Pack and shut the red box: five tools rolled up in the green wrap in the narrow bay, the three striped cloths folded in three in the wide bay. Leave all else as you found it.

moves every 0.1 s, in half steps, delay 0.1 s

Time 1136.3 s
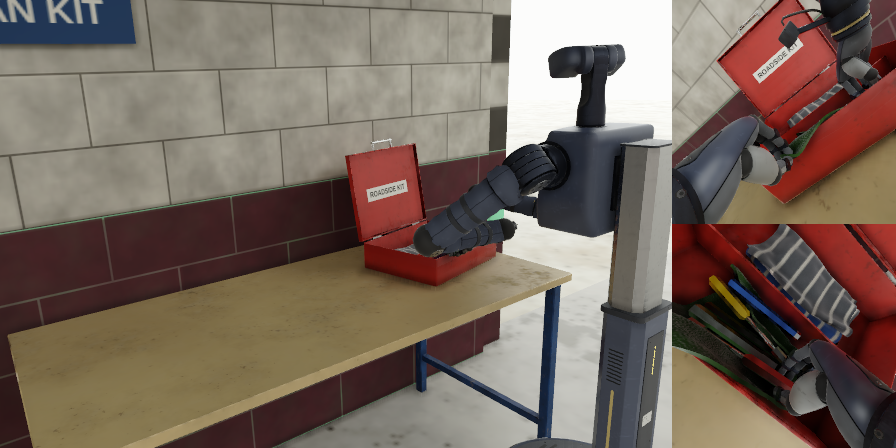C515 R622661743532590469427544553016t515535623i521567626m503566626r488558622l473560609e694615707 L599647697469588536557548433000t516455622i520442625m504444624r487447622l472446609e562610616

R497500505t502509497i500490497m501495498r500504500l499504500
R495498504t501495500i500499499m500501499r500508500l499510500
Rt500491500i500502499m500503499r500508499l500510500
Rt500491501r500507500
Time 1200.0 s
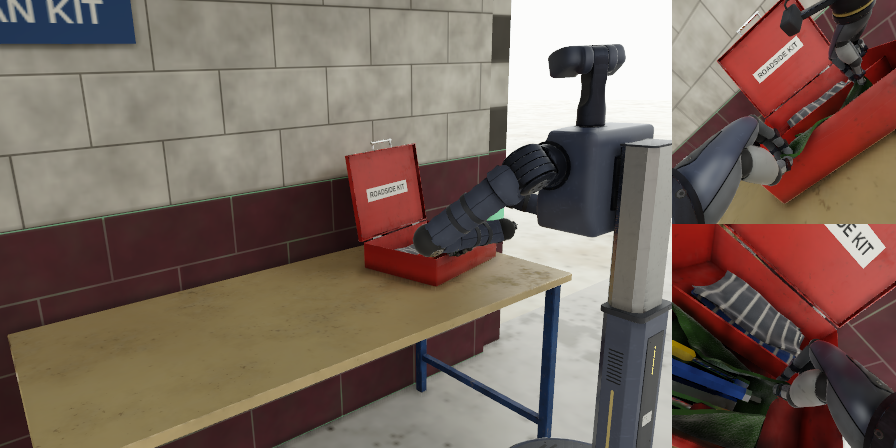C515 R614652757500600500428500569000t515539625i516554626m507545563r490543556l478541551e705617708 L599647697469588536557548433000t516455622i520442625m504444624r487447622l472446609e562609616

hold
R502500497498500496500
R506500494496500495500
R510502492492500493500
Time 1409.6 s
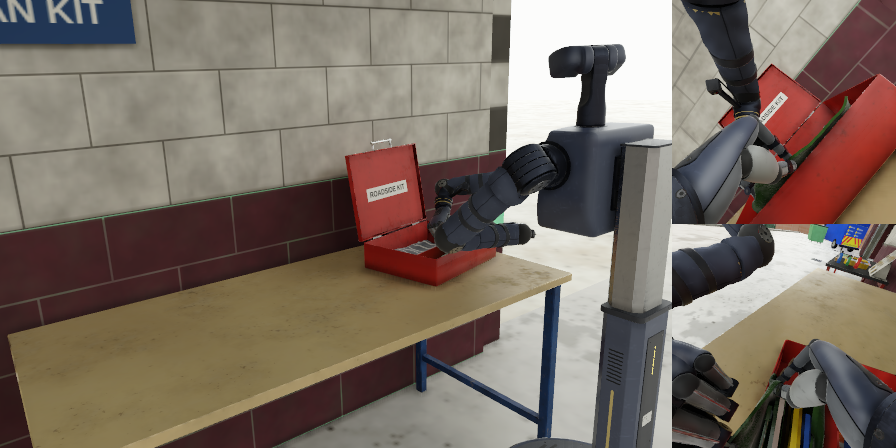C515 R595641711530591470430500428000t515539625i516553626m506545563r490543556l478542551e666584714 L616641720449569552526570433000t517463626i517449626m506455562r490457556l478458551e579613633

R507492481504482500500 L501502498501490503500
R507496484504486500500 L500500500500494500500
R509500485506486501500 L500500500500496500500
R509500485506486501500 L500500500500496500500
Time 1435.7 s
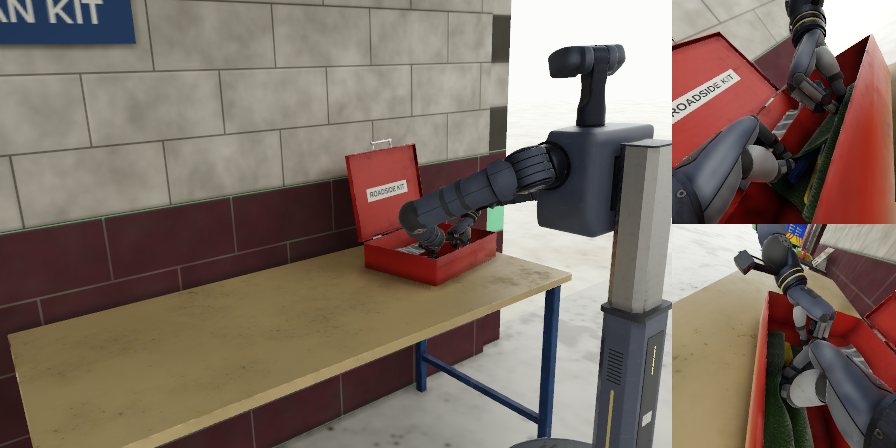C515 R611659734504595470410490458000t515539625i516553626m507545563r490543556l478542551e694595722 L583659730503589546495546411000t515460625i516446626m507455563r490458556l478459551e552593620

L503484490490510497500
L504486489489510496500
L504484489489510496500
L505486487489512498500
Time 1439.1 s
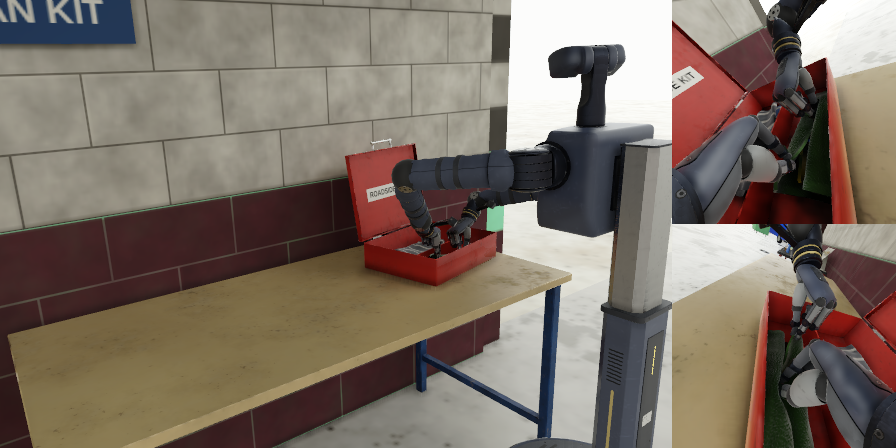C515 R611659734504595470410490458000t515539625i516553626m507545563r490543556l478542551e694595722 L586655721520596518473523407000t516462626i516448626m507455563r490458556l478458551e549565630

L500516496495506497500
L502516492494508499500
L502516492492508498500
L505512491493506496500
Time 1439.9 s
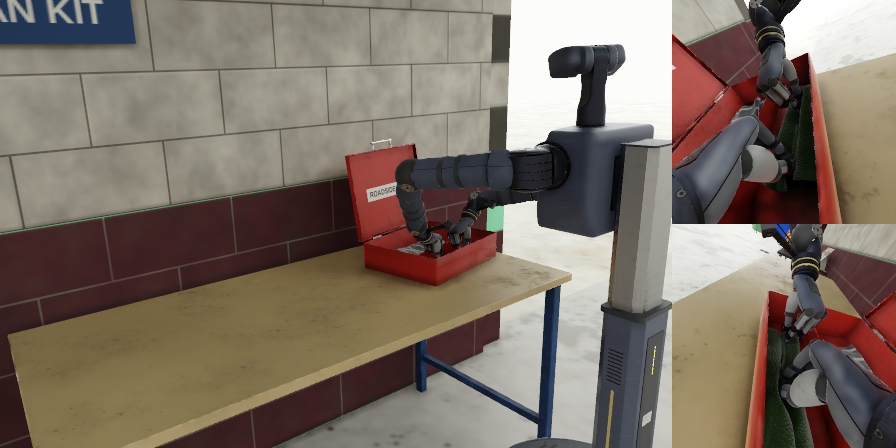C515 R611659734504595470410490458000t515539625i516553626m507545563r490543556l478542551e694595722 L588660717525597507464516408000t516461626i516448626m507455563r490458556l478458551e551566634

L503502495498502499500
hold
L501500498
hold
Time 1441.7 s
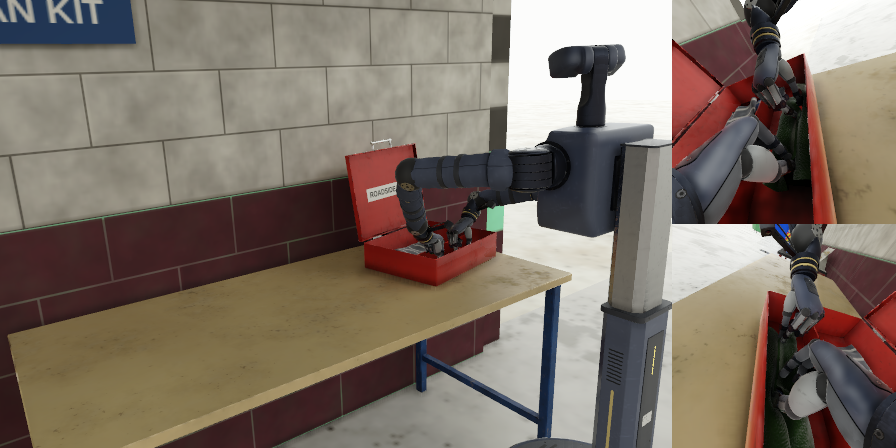C515 R611658734504595470410490458013t515527624i515566626m506544574r490541566l479539559e694595722 L589660716525597505463515408000t516461626i516448626m507455563r490458556l478458551e552565635

R498476503501496498500
R498470503499494497500t500496500i500504500
R504472505500490496500t500491500i500510500
R512476507503486495500
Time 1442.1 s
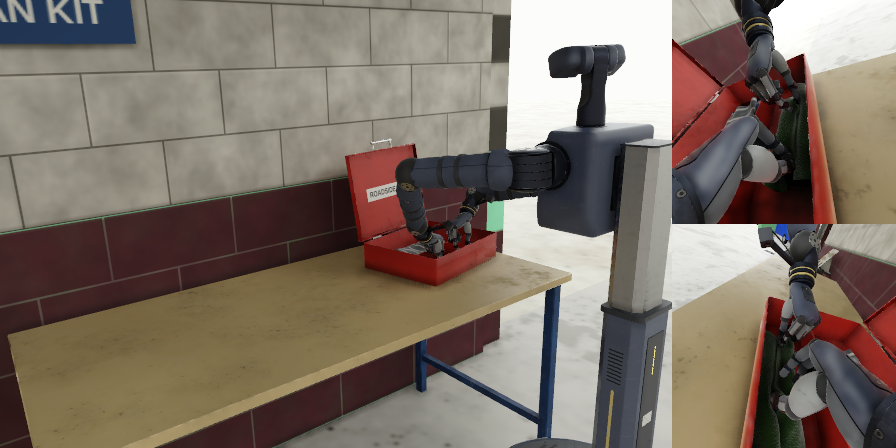C515 R611653735507595470412492454017t515525624i515569626m507544574r490541566l479539559e693593723 L589660716525597505463515408000t516461626i516448626m507455563r490458556l478458551e552565635

R520482510503484495500
R525488508504482493500t500498500
R524490507504482493500
R519490507503484495500
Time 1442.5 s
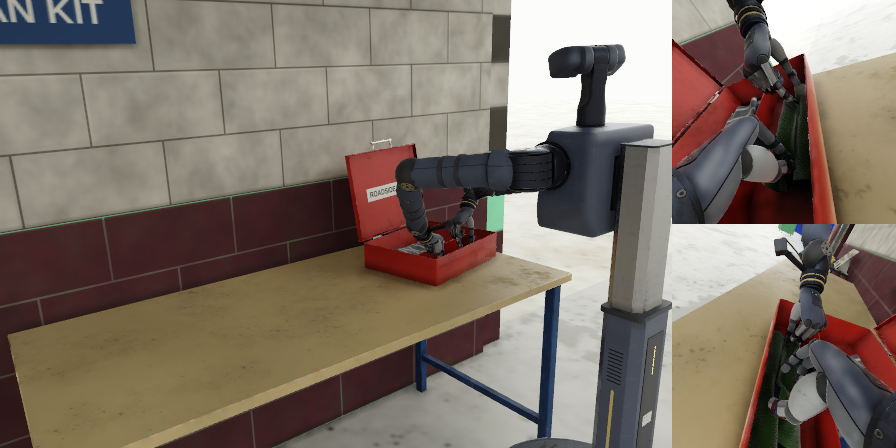C515 R616649737515596474418497443027t515518624i515576626m506544574r490541566l479539559e691589724 L589660716525597505463515408000t516461626i516448626m507455563r490458556l478458551e552565635

R516492505502488497500
R511494504502492497500
hold
hold
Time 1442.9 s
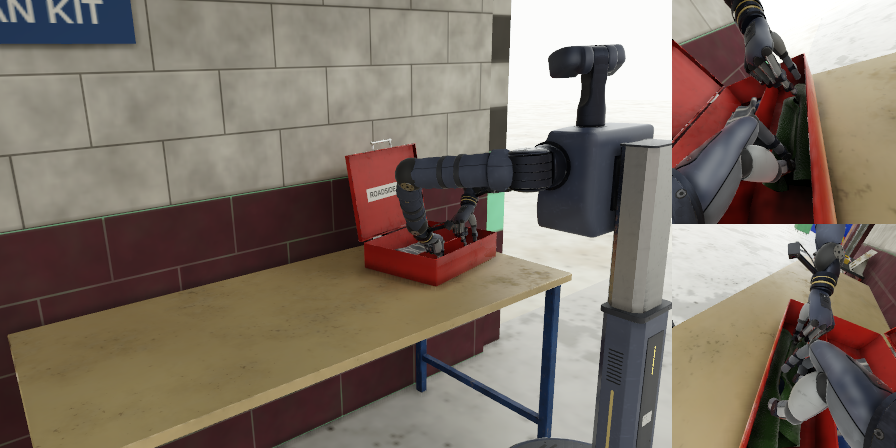C515 R619648738519595477423500437027t515518624i515576626m506544574r490541566l479539559e690587725 L589660716525597505463515408000t516461626i516448626m507455563r490458556l478458551e552565635

hold
R499502497t500502500i500498500
R499506495t501510499i501491499m500500499r500500499l500500499
R500508493t500504500i500497500m499500500r500499500l500500501
R500510493500498500500t500508499i500492499r500500499l500499500
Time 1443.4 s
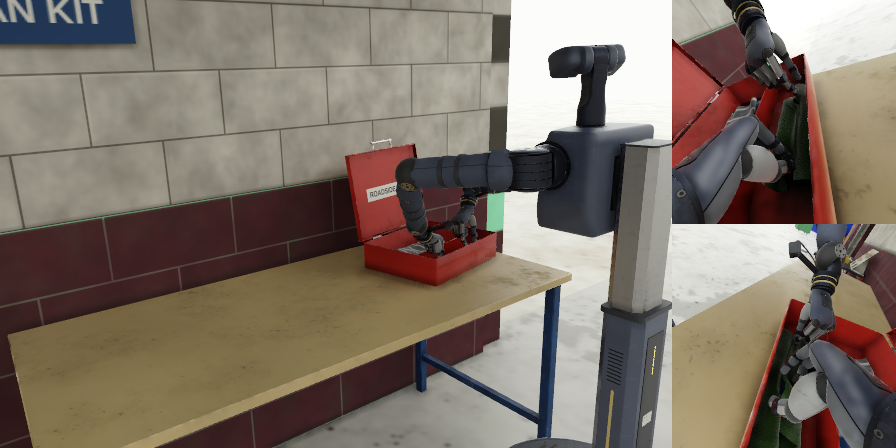C515 R619649737519595477423501437019t515523624i516571625m506544574r490541566l479539559e690587725 L589660716525597505463515408000t516461626i516448626m507455563r490458556l478458551e552565635

R497510493t499498500i499501500r500499500
R497508493t500498500m500500501r500500501
R497508493r500500501
R498508492500498500500l500501500
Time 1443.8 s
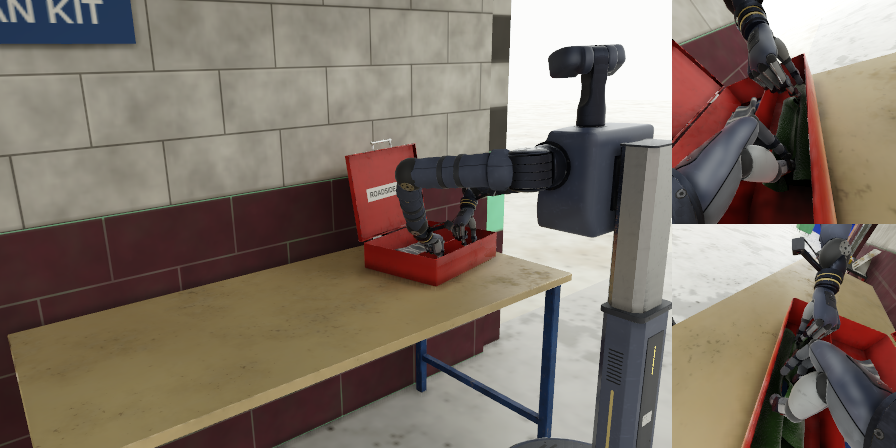C515 R618651736520595477423501436019t515523624i515571625m506544574r490540566l478538559e690589724 L589660716525597505463515408000t516461626i516448626m507455563r490458556l478458551e552565635

R498508492
R500508493
R500510496
R501510498
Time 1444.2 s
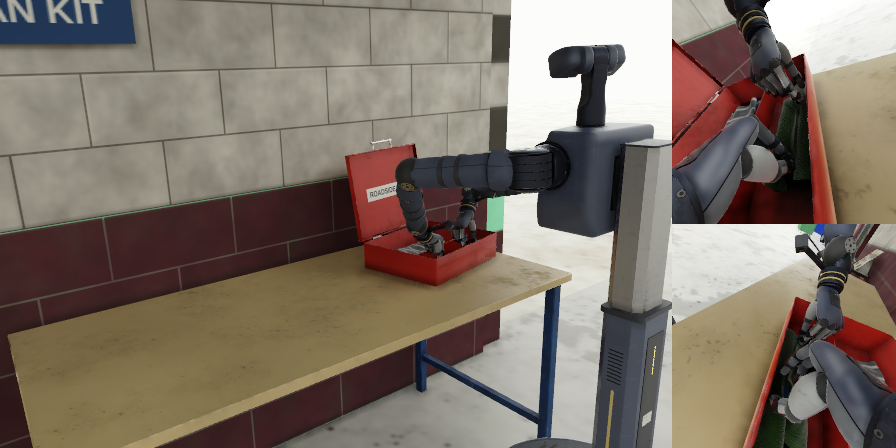C515 R618653734520595477424501435020t515523624i515571625m506544575r490540566l478539559e689590724 L589660716525597505463515408000t516461626i516448626m507455563r490458556l478458551e552565635

R500508500
R500508500
R500508500e497496501
R500508500
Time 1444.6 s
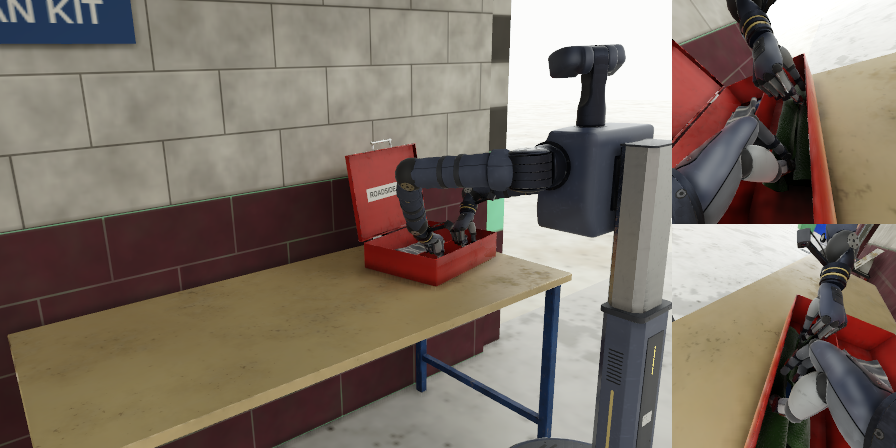C515 R618655734520595477424500435020t515523624i515571625m506544575r490540566l478539559e689591723 L589660716525597505463515408000t516461626i516448626m507455563r490458556l478458551e552565635

R499508502
R500510500
R500508500
R500508500
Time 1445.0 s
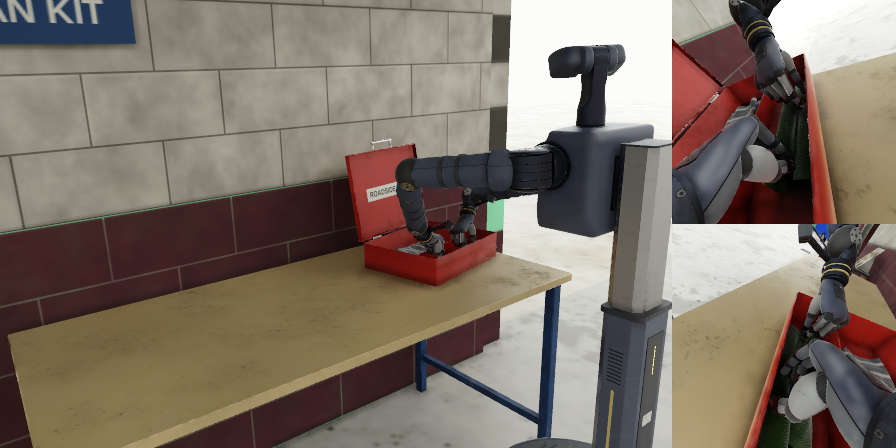C515 R618657734520595477424501435020t515523624i515571625m506544575r490540566l478539559e688590723 L589660716525597505463515408000t516461626i516448626m507455563r490458556l478458551e552565635

R500508500
R500508500
R498508499
R499508497
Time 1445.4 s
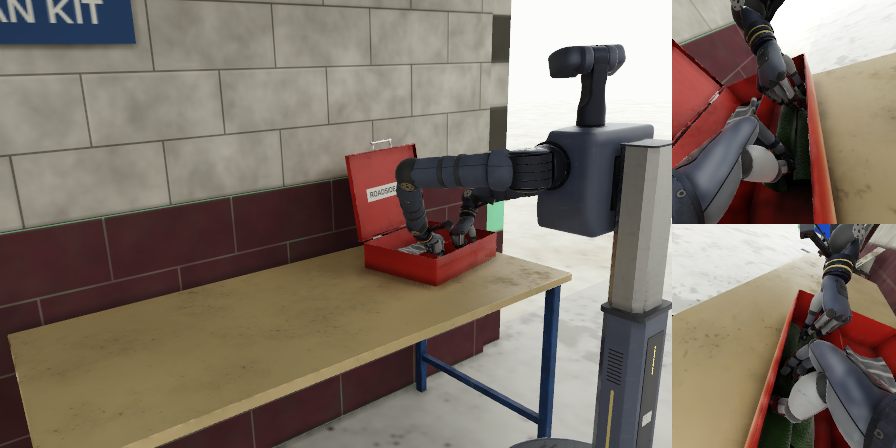C515 R618659734520595477424501435020t515523624i515571625m506544575r490540566l478539559e687591722 L589660716525597505463515408000t516461626i516448626m507455563r490458556l478458551e552565635

R501508498
R502510501
R500510500
R500508500
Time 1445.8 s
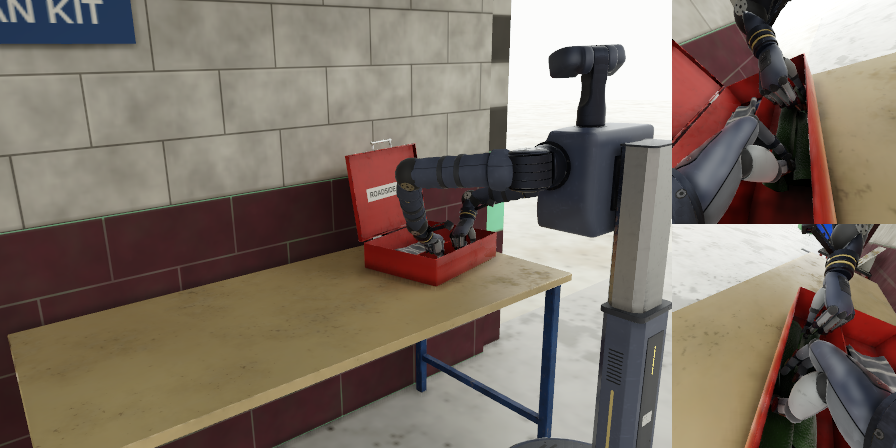C515 R618661734520595477424500435020t515523624i515571625m506544575r490540566l478539559e686592721 L589660716525597505463515408000t516461626i516448626m507455563r490458556l478458551e552565635

R500506500
R500500500
Rt499500501
hold
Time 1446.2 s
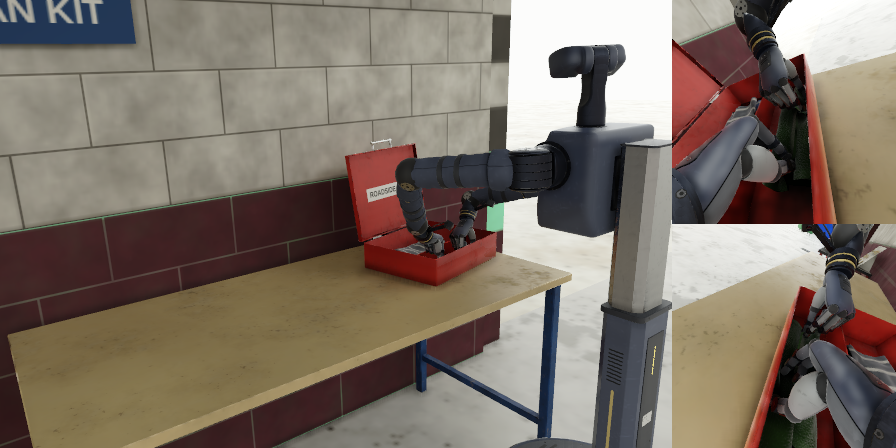C515 R618661734520595478424501435020t516522624i515571625m506544575r490540566l478539559e685592721 L589660715525597505463515408000t516461626i516448626m507455563r490458556l478458551e552565635

hold
Rt499499500
hold
Rt499503500i500498500
Rt500505500i500496500
Rt500506500
R501502498t500506500i500496500
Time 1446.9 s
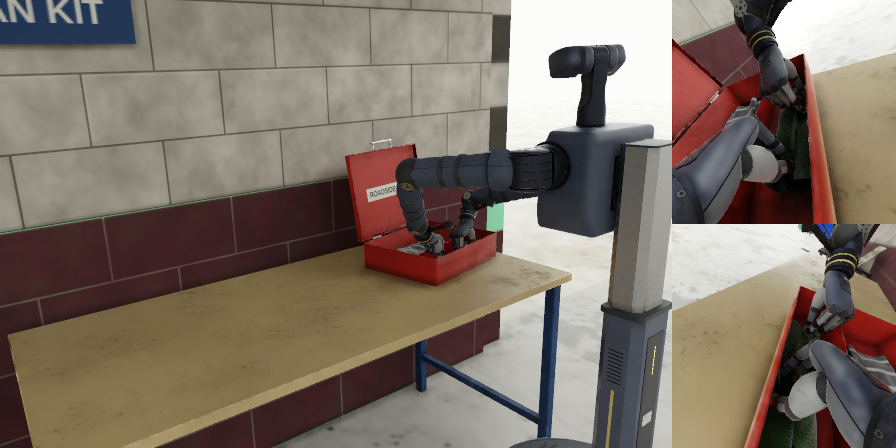C515 R618661734520595478424501435017t516524625i515570625m506544575r490540566l478539559e685592721 L589660716525597505463515408000t516461626i516448626m507455563r490458556l478458551e552565635

Rt499505500i500496500
Rt499505500i500495500
Rt499506500i500495500
Rt499506500i500494500
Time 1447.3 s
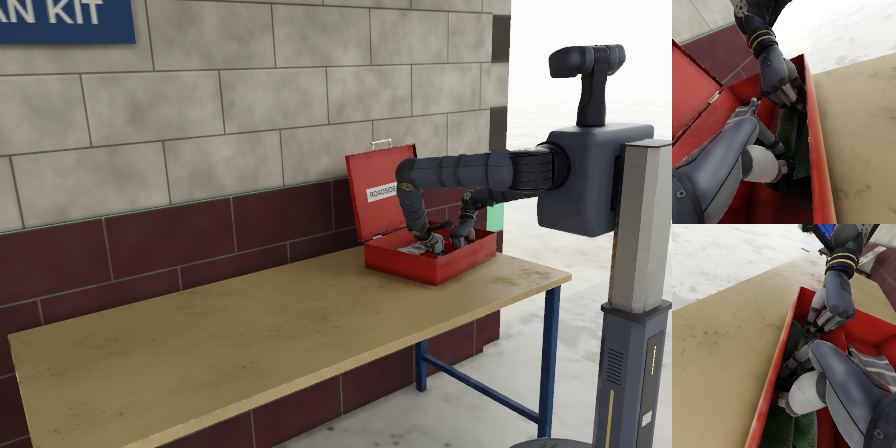C515 R618661734520595478424501435010t516530625i515566626m506544574r490540566l478539559e686592721 L589660716525597505463515408000t516461626i516448626m507455563r490458556l478458551e552565635

Rt499506499i500494500
Rt499507499i501493499
Rt499507499i501492499
Ri501493499
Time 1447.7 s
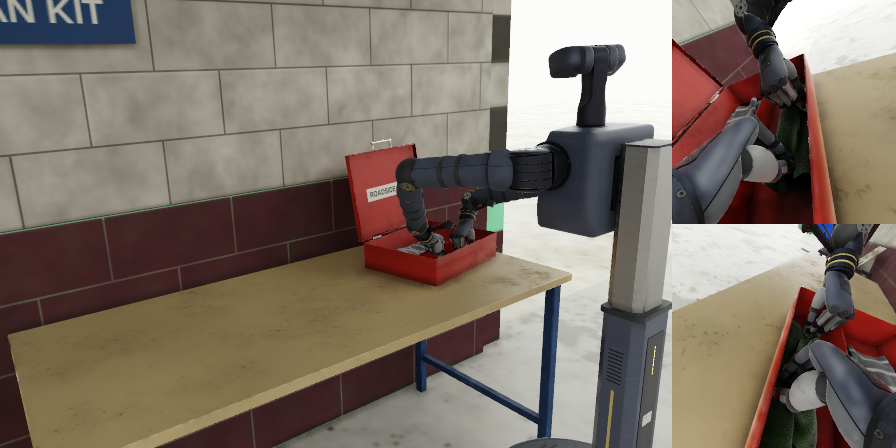C515 R618661734520595478424501435002t516536625i515562626m506544575r490540566l478539559e686592721 L589660715525597505463515408000t516461626i516448626m507455563r490458556l478458551e552565635

Rt499506500i500493500
Rt499504499i500496499
Rt500512496i502487496m500500498r500500499
Rt501519493i503481493m500500497r500500497l501500497
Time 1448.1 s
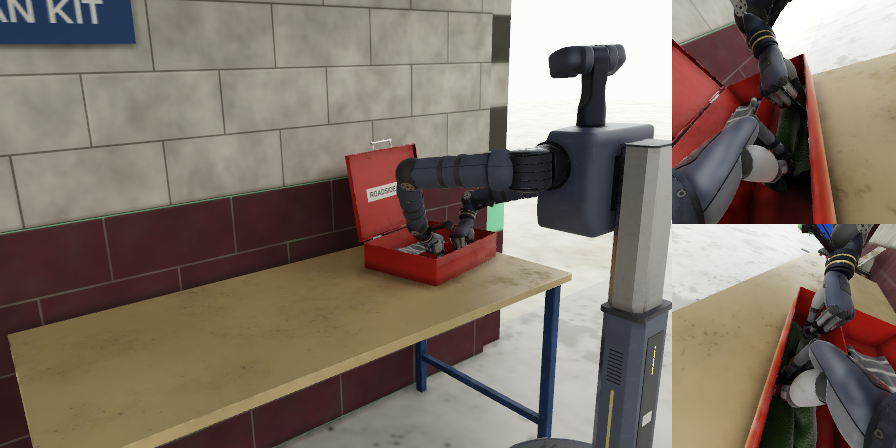C515 R618661734520595477424500435000t515538626i515559627m506544575r490540566l478539559e686592721 L589660715525597505463515408000t516461626i516448626m507455563r490458556l478458551e552565635

Rt501522492i504478492m500500497
Rm500500497r500500497
Rm501500497r500500497l501501498
Rt500521492m501500497r500500497l501501498
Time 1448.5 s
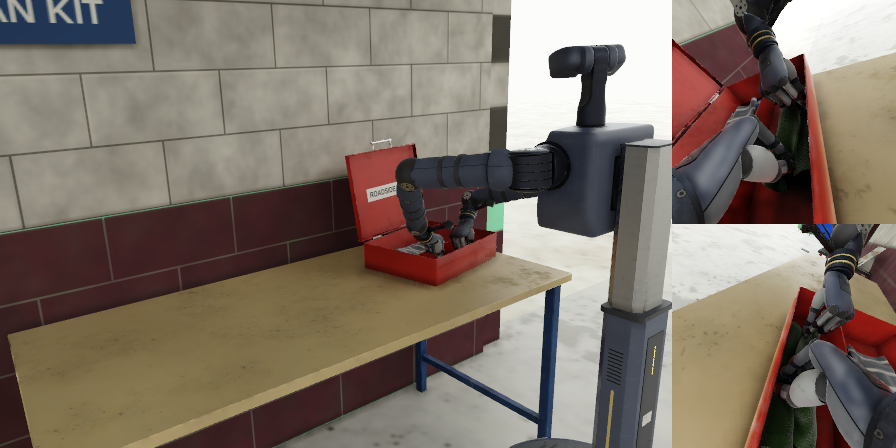C515 R618661734520595477424500435000t517539625i518557627m506544571r490540563l479539556e686592721 L589660715525597505463515408000t516461626i516448626m507455563r490458556l478458551e552565635

Ri501479491m500500497r500500497l500500498
R503502499m500500497r500500497l500500498
Rm500500497l500500498
Rm500500497r500501498l500501498
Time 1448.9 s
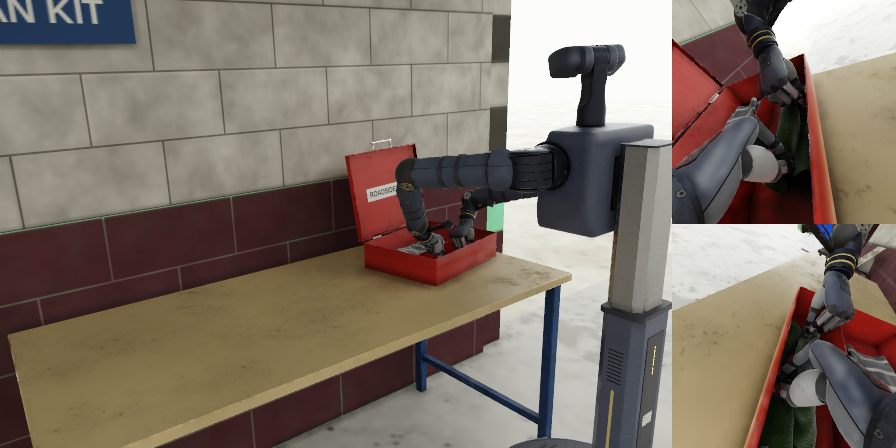C515 R618661734520595478424500435000t517540625i521556627m506544567r490540560l479540554e686592721 L589660716526597505463515408000t516461626i516448626m507455563r490458556l478458551e552565635

Rm500500497r500501498
Rm500501498l500501499
R501498498r500501499l500501499
R500494500500500500500
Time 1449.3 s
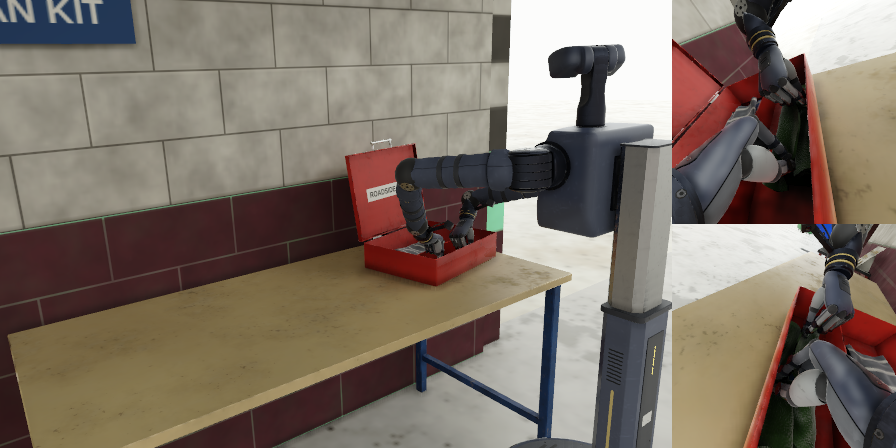C515 R617661735520595478424500435000t517540625i522556627m506544563r490541557l478541552e686592721 L589660716526597505463515408000t516461626i516448626m507455563r490458556l478458551e552565635

R498488499r499501499
R497484501499502502500r499501499
R496482502501504503500r500501499
R495480504r500501499
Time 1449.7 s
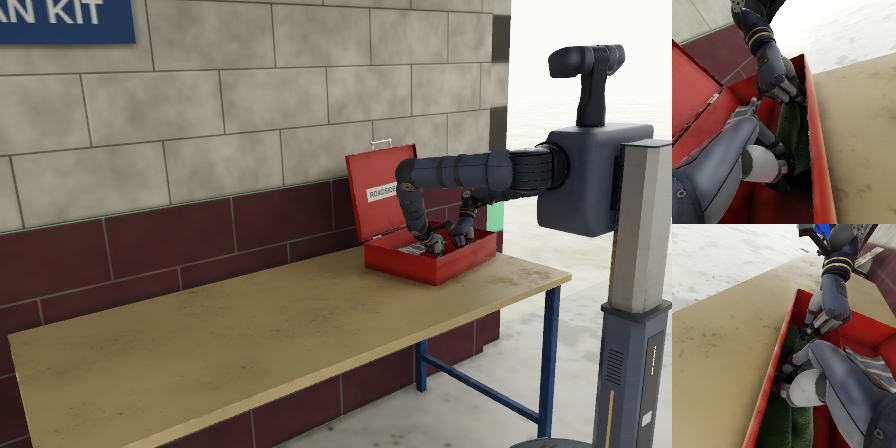C515 R617659735519595477423500436000t517540625i522556626m507545563r490542556l478542551e686592722 L589660716526597505463515408000t516461626i516448626m507455563r490458556l478458551e552565635

R495480504502502501500
R495482504502504501500
R496482502
R498482503501502503500
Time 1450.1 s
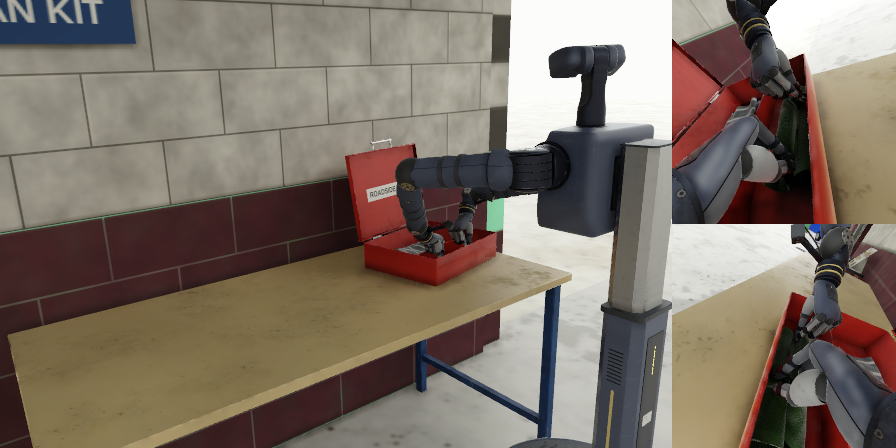C515 R616655736517596478421500438000t516540625i522555626m507545563r490543556l478542551e688590723 L589660716525597505463515408000t516461626i516448626m507455563r490458556l478458551e552565635

R498484503501502503500
R498486503502504501500
R496488502
R497492501
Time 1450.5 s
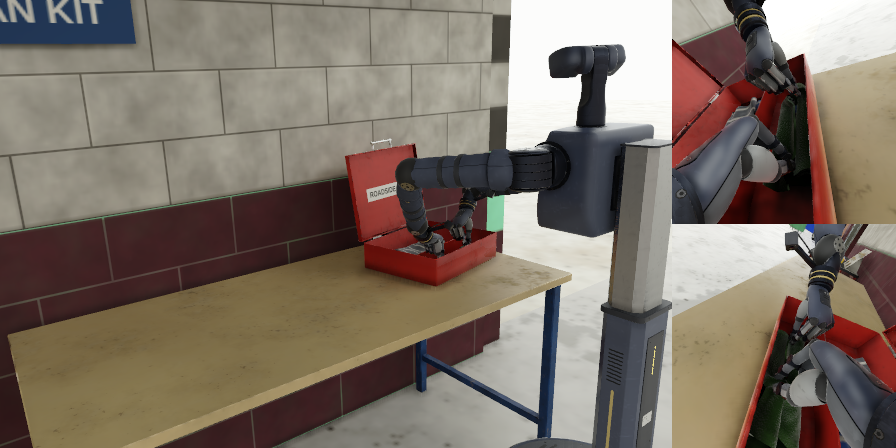C515 R615651736516596478420500440000t516540625i522555626m507545563r490543556l478542551e690589724 L589660716525597505463515408000t516461626i516448626m507455563r490458556l478458551e552565635

R499496502
hold
hold
hold
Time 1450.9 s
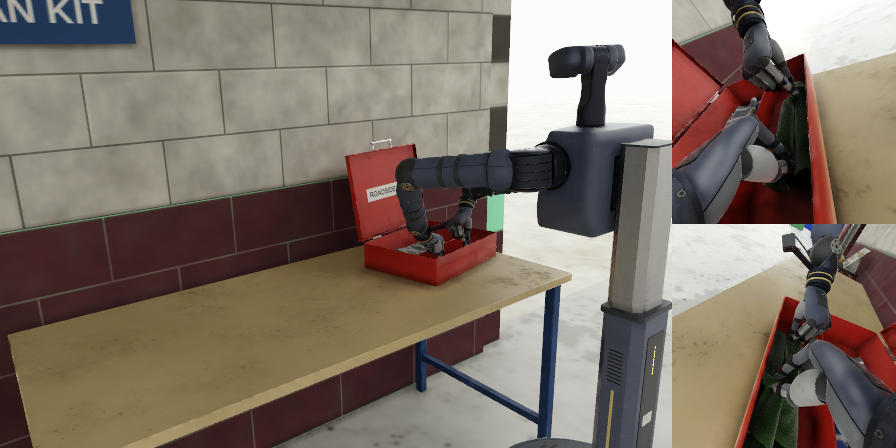C515 R615650737516596479420500440000t516540625i522555626m507545563r490543556l478542551e690589724 L589660716526597505463515408000t516461626i516448626m507455563r490458556l478458551e552565635

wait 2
R499494502502502501500
R498488503503504502500
R497484505505506503500
R497482505504506505500
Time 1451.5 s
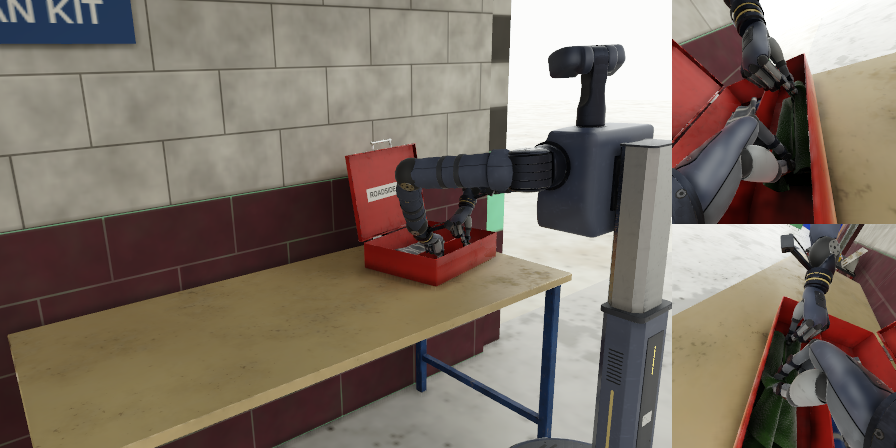C515 R615649737515597479419500441000t516540625i522555626m507545563r490543556l478542551e691588725 L589660716526597505463515408000t516461626i516448626m507455563r490458556l478458551e552565635

R495486509504506505500
R491492511505506503500
R488500512505504503500
R488506512505504503500
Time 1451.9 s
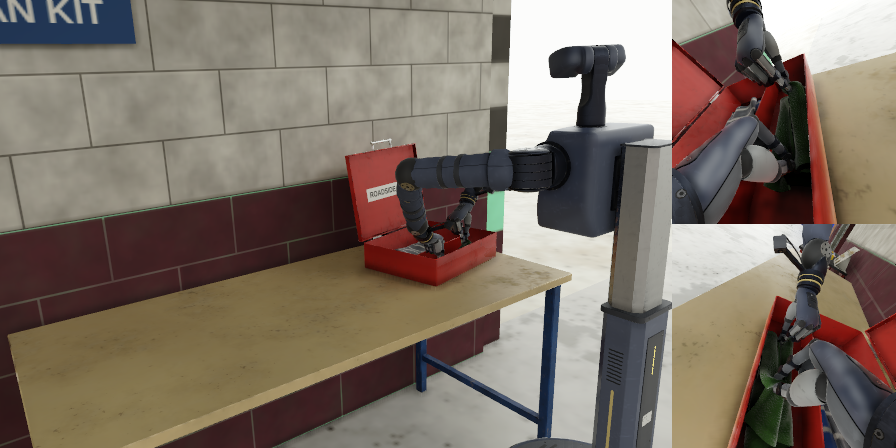C515 R613647739511598482416500445000t516540625i522555626m507545563r490543556l478542551e694587726 L589660716525597505463515408000t516461626i516448626m507455563r490458556l478458551e552565635

R488508512505504503500
R488508512507504504500
R488510512507506504500
R489514510505506503500
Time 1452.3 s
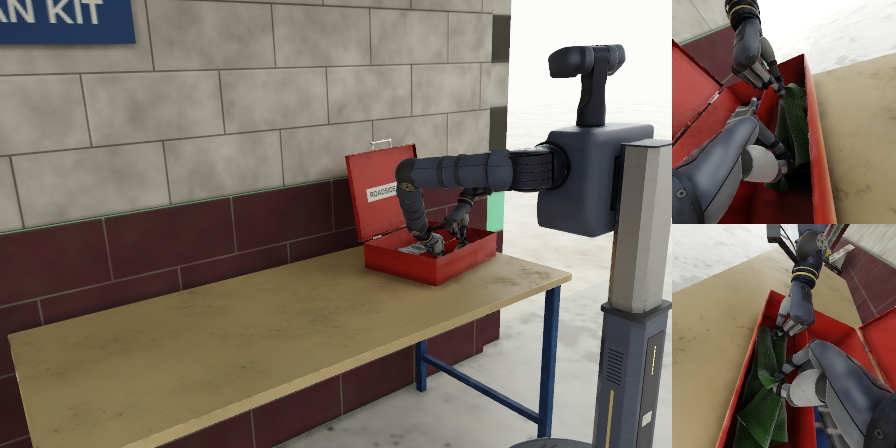C515 R611648742508599486415500448000t516540625i522555626m507545563r490543556l478542551e692588725 L589660716525597505463515408000t516461626i516448626m507455563r490458556l478458551e552565635

R490514508505504503500
R489514507507504504500
R491514507507504504500
R494514506505504503500
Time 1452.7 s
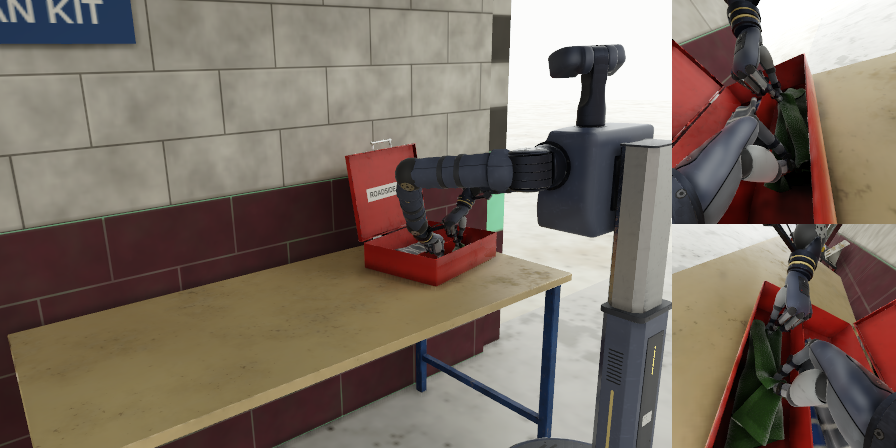C515 R608651744505599490413500451000t516541625i522555626m507545563r490543556l478542551e691589724 L589660716525597505463515408000t516461626i516448626m507455563r490458556l478458551e552565635

R495510504
R495506504502502501500e497496501
hold
hold
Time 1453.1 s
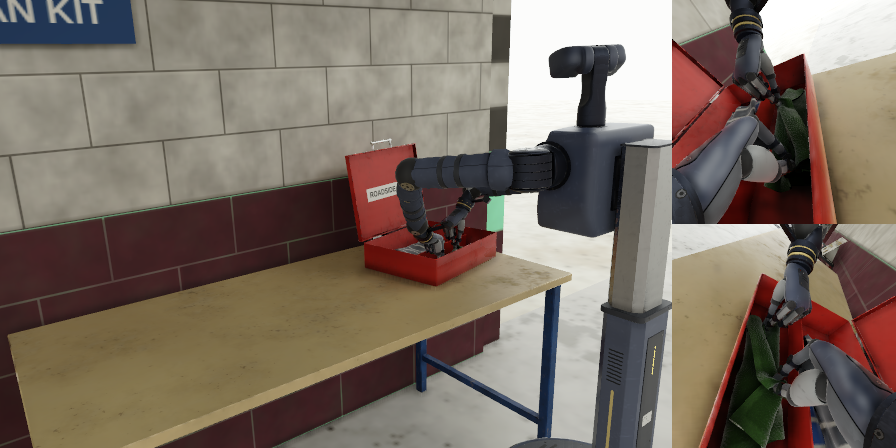C515 R607654745504600493412500453000t516541625i522555626m507545563r490543556l478542551e691590724 L589660716525597505463515408000t516461626i516448626m507455563r490458556l478458551e552565635

hold
hold
hold
Lt501480492i503517493m500500501r500500501l500500501
Lt500492496i501506497m500501505r500500503l501501504
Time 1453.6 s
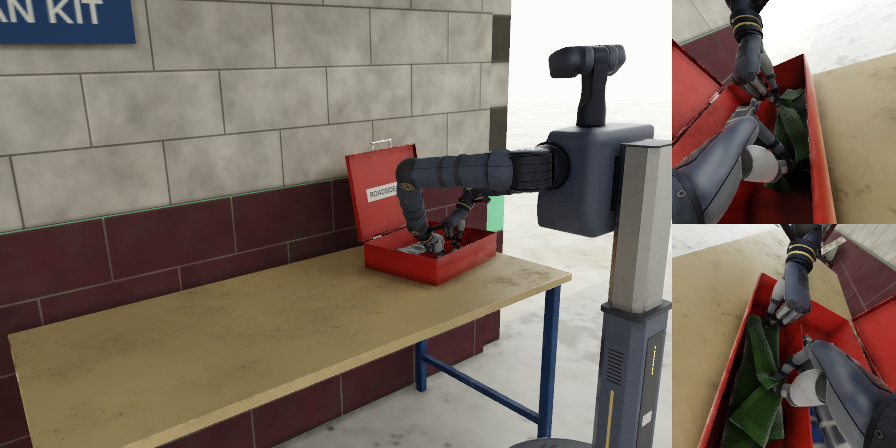C515 R607654745504600493412500453000t516541625i522555626m507545563r490543556l478542551e691589724 L589660716525597505463515408000t516461626i516448626m507455563r490458556l478458551e552565635

Lt499504498i499493499m500502508r500502508l501502506
Lt498509499i497486500m500500506r500502505l501502506
Lt498510500i498488500m499500506r500501502
Lt499507500i498491499m500501503r500500502l500501503
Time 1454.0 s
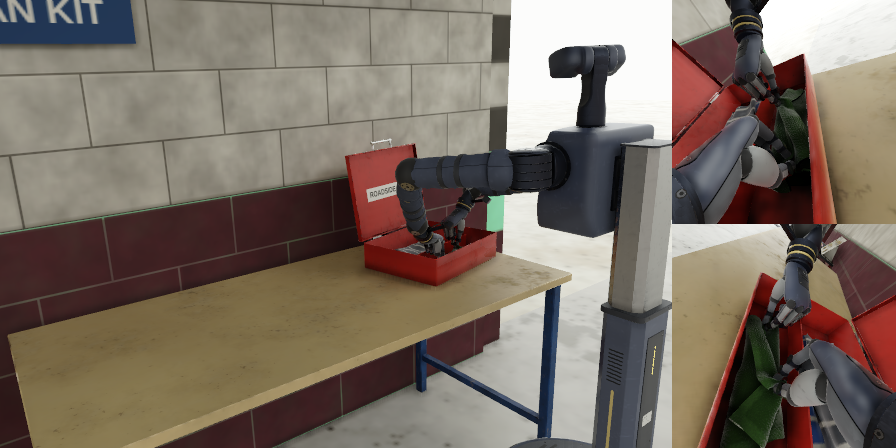C515 R607654745504600493412500453000t516541625i522555626m507545563r490543556l478542551e691589724 L589660716525597505463515408001t516465624i516441625m507457570r490459562l479460557e552565635

Lt500502500i500499500m500500502l500500502
Li500501500m500500501r500500502
Lt500495500r500500502
Lt501490498i501506498m500500499r500500499l500500498
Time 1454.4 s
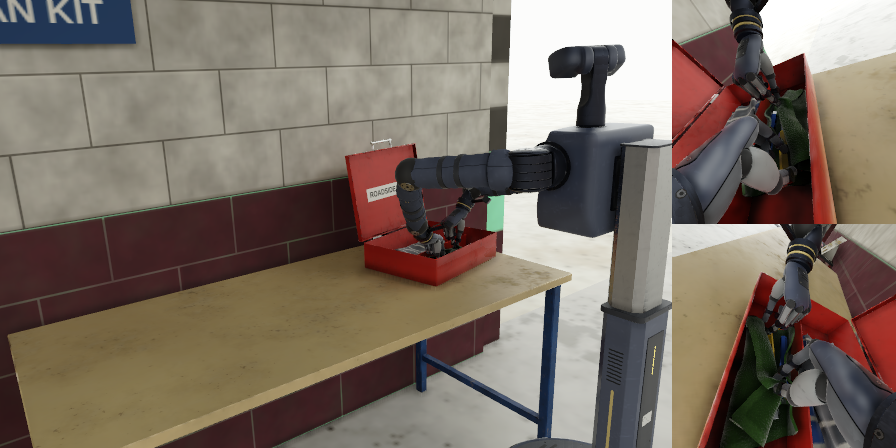C515 R607654745504600493412500453000t516541625i522555626m507545563r490543556l478542551e691589724 L589660715525597505463515408011t515471624i515434625m507457573r490460564l478461559e552565635

L498490499503502499500t501489498i501508498m500500497r500500497l501500497
L493476496507506497500t500494499i500505499m500500497
L492470493510510494500t500499500i500500501m500500497r500500497l501499498
L496472491513512494500t499510502i499494502m500500502r500500502l500500502
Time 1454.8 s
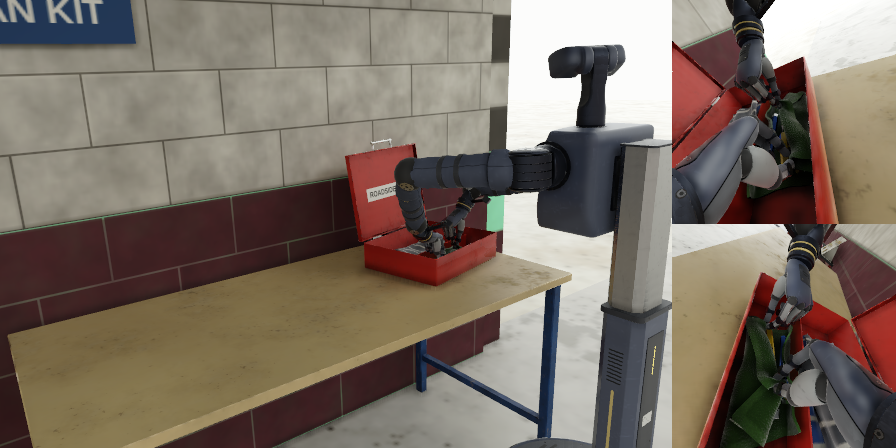C515 R607654745504600493412500453000t516541625i522555626m507545563r490543556l478542551e691589724 L588658715527596507461517410000t516461623i516441624m507457571r490460562l479461557e550565633

L503480488514516492500m500500502r500500504l500500502
L508490486514520488500m500500502
L513496487514522488500m500500502l500500501
L514498485514522488500
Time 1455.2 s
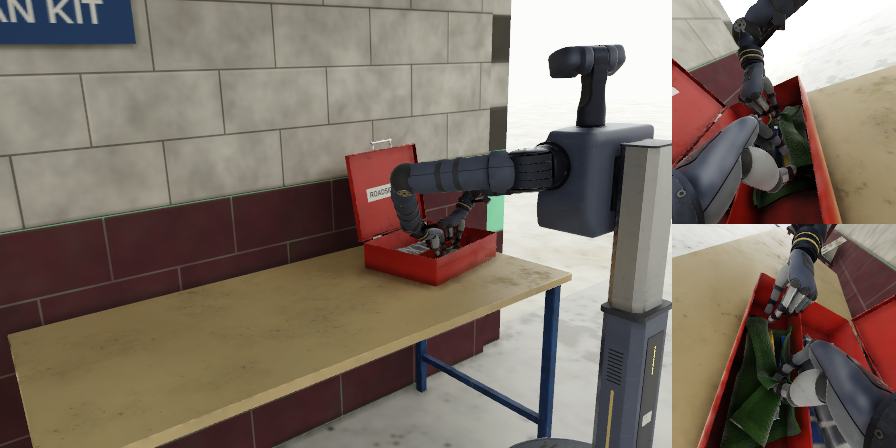C515 R607654745504600493412500453000t516541625i522555626m507545563r490543556l478542551e691589724 L589653713534593513452529417009t515470625i515436625m507457572r491460565l479460558e547569626

L510498487512516488500l500501501
L503500495506508494500
L501498498
hold
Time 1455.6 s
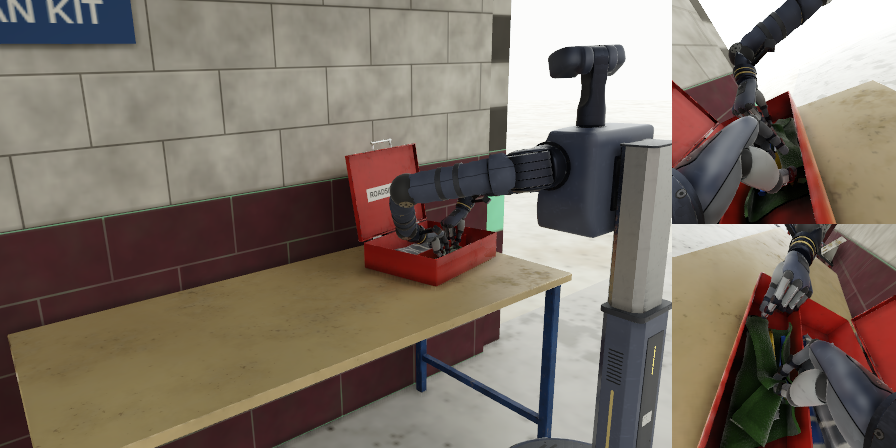C515 R607654745504600493412500453000t516541625i522555626m507545563r490543556l478542551e691589724 L591653711542589516445539426010t515471625i515435626m507457574r491460566l479461559e547575624

L500500500
hold
hold
L502502501
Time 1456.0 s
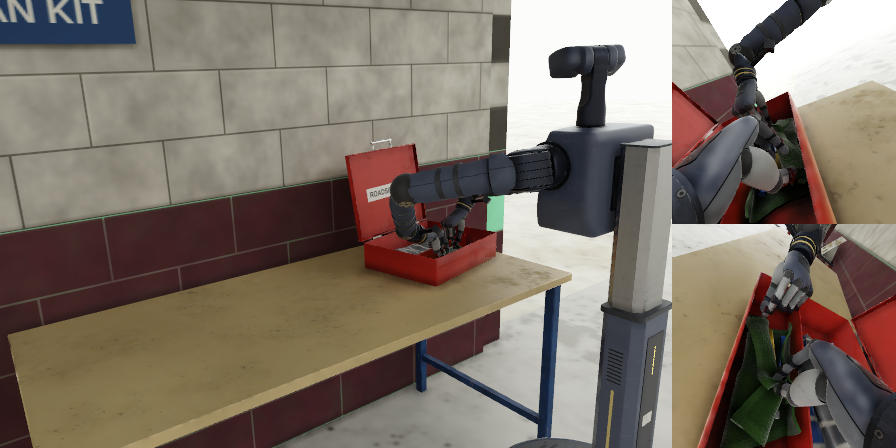C515 R607654745504600493412500453000t515541625i522555626m507545563r490543556l478542551e691589724 L591653711542589516445539426010t515471625i515435626m507457574r491460566l479461560e547574624

hold
hold
hold
R503496495 L498498503502492501500t500502500i500498500
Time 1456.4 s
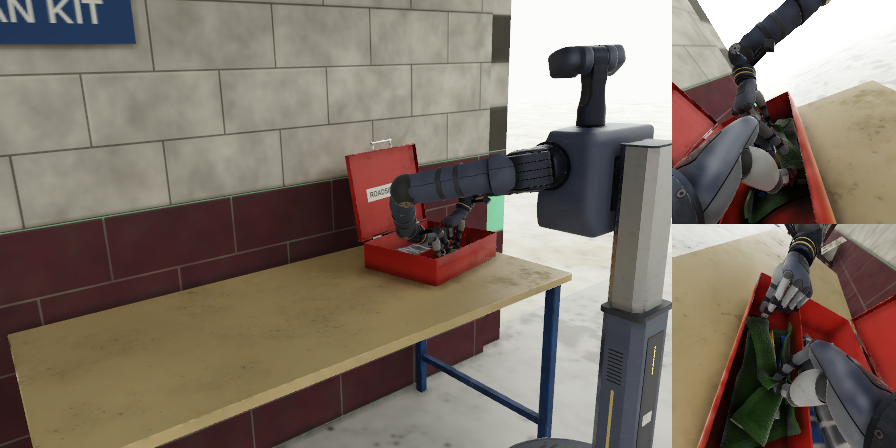C515 R607654745504600493412500453000t515541625i522555626m507545563r490543556l478542551e691589724 L591653711542589516445539426010t515471625i515435626m507457574r491460566l479461560e547575624

R508492491500498500500 L494496506505484503500
R512486488 L492492509506478506500
R513482487498498499500 L490490513508474507500
R514482485 L490490513508472507500
